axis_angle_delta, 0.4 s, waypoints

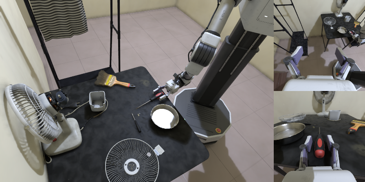R 422 -440 772, 80 -60 -7, -60 -80 0, 46. L 546 275 1194, 51 -69 -51, -81 -58 -2, 96. Camera 1068 -445 1533, -63 -12 -77, -30 95 10

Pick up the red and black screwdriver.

right position: 0.1 0.0 -1.8; rotation: 0.56 0.80 0.21 0.1
left position: 0.0 0.0 0.0; rotation: 0.62 -0.79 0.06 0.1
